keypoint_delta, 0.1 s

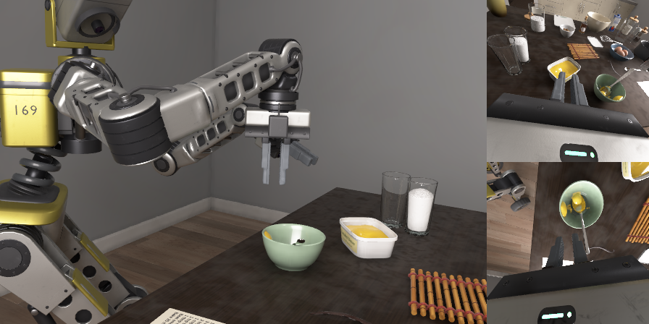R 63 195 833, 1 100 0, 100 -1 0, 18. L 158 204 1063, 69 38 -62, -67 0 -75, 12. Camera 372, 1 20 98, 100 -4 0

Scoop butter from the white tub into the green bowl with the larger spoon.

R500500500 L500500500500499499500499499
